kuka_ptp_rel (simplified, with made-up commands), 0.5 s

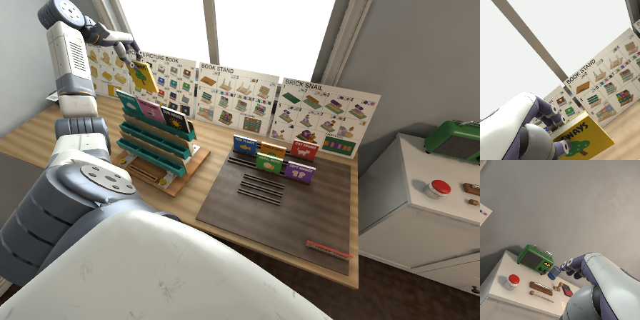R joints -29 64 31 130 36 -42 38, 502 -405 380, 53 0 -85, 85 0 53, 96, tips 15 -12 123, 21 106 124, 4 106 125, -13 107 122, -28 104 102. L joints 26 61 39 63 55 -87 -33, 450 757 408, 17 -1 -98, -97 -18 -17, 7, tips 15 -37 124, 23 -59 125, 6 -59 125, -10 -43 56, -22 -42 51. Torso joints 809. Base. Head 37 52. Camera 110 45 753, 49 36 -79, 60 -80 0

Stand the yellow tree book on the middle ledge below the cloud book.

R: PTP_REL {A1 0.13, A2 0.11, A3 -0.18, A4 -0.08, A5 -0.06, A6 0.01, A7 0.10}
L: PTP_REL {A1 -9.98, A2 2.95, A3 19.92, A4 -5.94, A5 -0.57, A6 -7.21, A7 -12.82}
L: GRIP(0.0)
